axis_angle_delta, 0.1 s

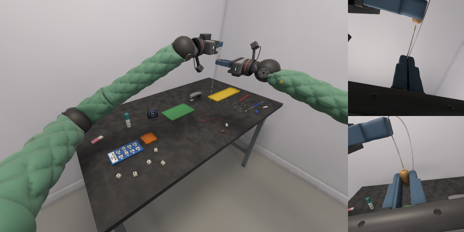R 884 -173 1214, 65 76 0, 76 -65 1, 13. L 877 -158 1292, 64 -77 0, 77 64 0, 1. Camera 153 2 1388, 83 5 -56, 6 -100 0

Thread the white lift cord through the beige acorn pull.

right position: 0.0 0.0 0.0; gripper: 0.0
left gripper: 0.4
